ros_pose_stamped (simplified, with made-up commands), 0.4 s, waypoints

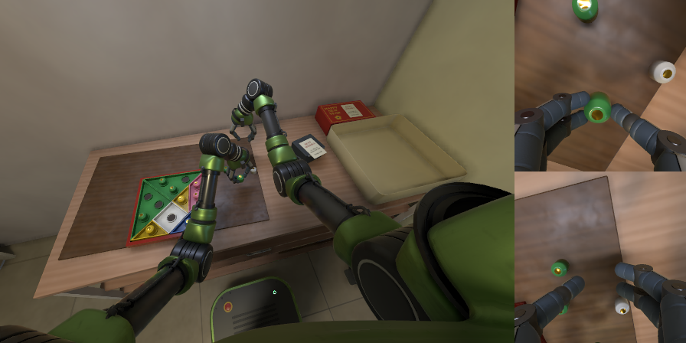R 735 -119 123, 0 0 -100, -19 -98 0, 32, tips 0 -25 145, 12 24 147, -12 24 147. L 554 -64 79, 0 0 -100, 27 -96 0, 21, tips 0 18 145, 12 -19 147, -12 -20 147. Base. Camera 107 -20 714, 58 -15 -80, -25 -97 0
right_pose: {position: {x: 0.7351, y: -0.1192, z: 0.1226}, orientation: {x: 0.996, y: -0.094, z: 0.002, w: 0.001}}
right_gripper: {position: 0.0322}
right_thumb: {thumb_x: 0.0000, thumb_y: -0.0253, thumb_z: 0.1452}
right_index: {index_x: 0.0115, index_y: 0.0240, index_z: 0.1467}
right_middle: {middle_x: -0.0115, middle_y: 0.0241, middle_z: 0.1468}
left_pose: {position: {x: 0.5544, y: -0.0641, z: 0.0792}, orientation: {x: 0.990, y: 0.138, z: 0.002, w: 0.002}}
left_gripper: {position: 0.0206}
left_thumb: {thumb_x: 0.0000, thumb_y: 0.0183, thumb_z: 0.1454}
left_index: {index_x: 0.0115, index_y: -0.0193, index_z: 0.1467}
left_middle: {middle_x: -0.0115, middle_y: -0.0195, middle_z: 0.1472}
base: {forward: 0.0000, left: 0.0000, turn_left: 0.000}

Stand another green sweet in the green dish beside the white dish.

right_pose: {position: {x: 0.7351, y: -0.1189, z: 0.1227}, orientation: {x: 0.996, y: -0.094, z: 0.003, w: 0.001}}
right_gripper: {position: 0.0321}
right_thumb: {thumb_x: 0.0000, thumb_y: -0.0246, thumb_z: 0.1451}
right_index: {index_x: 0.0115, index_y: 0.0241, index_z: 0.1467}
right_middle: {middle_x: -0.0115, middle_y: 0.0242, middle_z: 0.1468}
left_pose: {position: {x: 0.5507, y: 0.0440, z: 0.0963}, orientation: {x: 0.971, y: 0.240, z: 0.002, w: 0.002}}
left_gripper: {position: 0.0058}
left_thumb: {thumb_x: 0.0000, thumb_y: 0.0099, thumb_z: 0.1423}
left_index: {index_x: 0.0115, index_y: -0.0122, index_z: 0.1447}
left_middle: {middle_x: -0.0115, middle_y: -0.0110, middle_z: 0.1442}
